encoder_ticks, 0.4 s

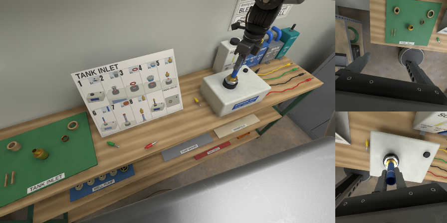R joints 122 49 -135 88 -70 21 96, 539 -473 225, 1 1 -100, 48 -88 0, 21. L joints -1 131 2 113 -72 37 120, 354 536 381, 0 0 -100, 0 -100 0, 110. Torso joints 737. Base. Camera 118 -20 642, 55 -17 -82, -30 -95 0
3433,2604,515,3044,1248,2287,3137,21,2035,3538,2071,3331,1230,2473,3415,110,737,0,0,2048

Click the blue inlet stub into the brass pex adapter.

3416,2603,513,3037,1256,2284,3134,11,2031,3541,2076,3331,1231,2475,3418,110,736,0,0,2048
